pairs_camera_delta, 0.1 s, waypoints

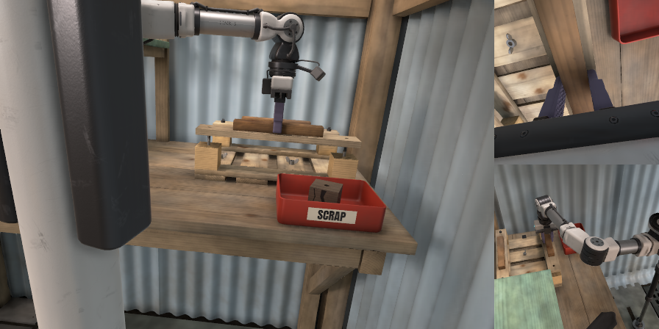R 75 -94 795, -7 95 29, -8 29 -95, 32. Base. Camera 1091, 7 -95 -30

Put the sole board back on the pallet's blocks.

position x=+0 y=+7 z=+2 rotation rx=+0.0 ry=+0.3 rz=+0.1 grip=-32 | base forward=+0 left=+0 turn_left=+0.0
